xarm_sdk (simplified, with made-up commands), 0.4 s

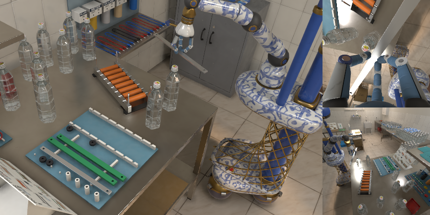R 440 437 338, 3 11 -99, -34 -93 -11, 12, tips 0 -22 146, 6 8 141, -6 8 141. Base. Camera -206 1705 1200, 37 -66 -66, -83 -56 9
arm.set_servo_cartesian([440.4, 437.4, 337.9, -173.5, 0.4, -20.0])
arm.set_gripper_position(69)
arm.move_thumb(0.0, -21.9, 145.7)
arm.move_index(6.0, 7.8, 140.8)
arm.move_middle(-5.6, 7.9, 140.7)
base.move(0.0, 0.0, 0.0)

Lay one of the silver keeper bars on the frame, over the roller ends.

arm.set_servo_cartesian([441.2, 436.9, 338.2, -173.5, 0.4, -20.0])
arm.set_gripper_position(0)
arm.move_thumb(0.0, 0.6, 134.2)
arm.move_index(-7.1, -4.3, 130.6)
arm.move_middle(7.3, -4.3, 129.7)
base.move(77.8, 3.6, -0.1)
